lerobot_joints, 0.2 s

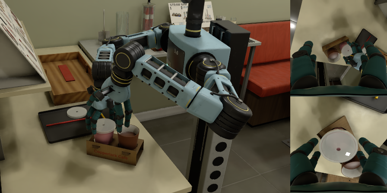R joints 82 -6 -83 74 -100 95 49, 424 117 123, 0 0 -100, -87 -50 0, 91, tips 19 -54 131, 19 53 131, -19 54 131, -19 -55 131. L joints 87 80 -62 118 -75 92 -9, 428 285 272, 22 -27 -94, 60 -72 35, 112, tips 19 65 131, 19 -66 132, -19 -66 131, -19 66 131. Torso joints 686. Base. Camera 544 1107 769, -24 -85 -47, -97 24 5
{"right_j1.pos": 82.0, "right_j2.pos": -6.4, "right_j3.pos": -82.9, "right_j4.pos": 73.7, "right_j5.pos": -99.8, "right_j6.pos": 95.2, "right_j7.pos": 49.2, "right_grip.pos": 81, "right_thumb_x.pos": 18.6, "right_thumb_y.pos": -53.5, "right_thumb_z.pos": 130.8, "right_index_x.pos": 18.6, "right_index_y.pos": 53.3, "right_index_z.pos": 131.2, "right_middle_x.pos": -18.6, "right_middle_y.pos": 54.0, "right_middle_z.pos": 131.3, "right_ring_x.pos": -18.6, "right_ring_y.pos": -54.9, "right_ring_z.pos": 131.2, "left_j1.pos": 86.6, "left_j2.pos": 79.9, "left_j3.pos": -62.5, "left_j4.pos": 118.0, "left_j5.pos": -75.3, "left_j6.pos": 91.6, "left_j7.pos": -9.2, "left_grip.pos": 100, "left_thumb_x.pos": 18.6, "left_thumb_y.pos": 65.4, "left_thumb_z.pos": 130.9, "left_index_x.pos": 18.6, "left_index_y.pos": -66.0, "left_index_z.pos": 131.5, "left_middle_x.pos": -18.6, "left_middle_y.pos": -65.6, "left_middle_z.pos": 131.0, "left_ring_x.pos": -18.6, "left_ring_y.pos": 65.5, "left_ring_z.pos": 131.1, "t1.pos": 686.2, "forward.pos": 0.0, "left.pos": 0.0, "turn_left.pos": 0.0}

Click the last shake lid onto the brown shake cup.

{"right_j1.pos": 83.9, "right_j2.pos": -6.3, "right_j3.pos": -81.3, "right_j4.pos": 73.8, "right_j5.pos": -98.5, "right_j6.pos": 97.1, "right_j7.pos": 49.3, "right_grip.pos": 84, "right_thumb_x.pos": 18.9, "right_thumb_y.pos": -55.0, "right_thumb_z.pos": 130.8, "right_index_x.pos": 18.6, "right_index_y.pos": 55.3, "right_index_z.pos": 131.2, "right_middle_x.pos": -18.6, "right_middle_y.pos": 54.9, "right_middle_z.pos": 131.3, "right_ring_x.pos": -18.6, "right_ring_y.pos": -55.1, "right_ring_z.pos": 131.2, "left_j1.pos": 86.6, "left_j2.pos": 79.9, "left_j3.pos": -62.5, "left_j4.pos": 118.1, "left_j5.pos": -75.3, "left_j6.pos": 91.5, "left_j7.pos": -9.2, "left_grip.pos": 100, "left_thumb_x.pos": 18.6, "left_thumb_y.pos": 65.4, "left_thumb_z.pos": 130.9, "left_index_x.pos": 18.6, "left_index_y.pos": -65.9, "left_index_z.pos": 131.6, "left_middle_x.pos": -18.6, "left_middle_y.pos": -66.0, "left_middle_z.pos": 131.5, "left_ring_x.pos": -18.6, "left_ring_y.pos": 65.3, "left_ring_z.pos": 131.6, "t1.pos": 686.2, "forward.pos": -0.1, "left.pos": 0.0, "turn_left.pos": 0.0}
